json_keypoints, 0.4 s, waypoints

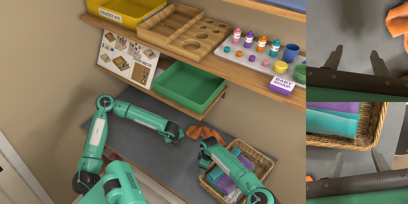R 531 -141 135, -1 0 -100, -99 -16 1, 60. L 608 90 88, 31 1 -95, 75 -62 24, 60. Base. Camera -167 -389 1362, 54 45 -71, 61 -79 -4
{"right": {"points": [532.0, -140.6, 255.3, 570.8, -134.6, 135.0, 491.5, -147.2, 135.6]}, "left": {"points": [570.6, 89.2, 202.2, 638.5, 65.5, 98.1, 578.2, 115.0, 78.6]}, "base": [0.0, 0.0, 0.000]}

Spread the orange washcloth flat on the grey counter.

{"right": {"points": [520.1, -131.2, 253.8, 559.1, -127.4, 133.4, 479.1, -135.1, 134.1]}, "left": {"points": [588.5, 90.6, 194.2, 656.5, 62.6, 91.2, 602.4, 118.7, 71.6]}, "base": [0.0, -0.4, 0.000]}
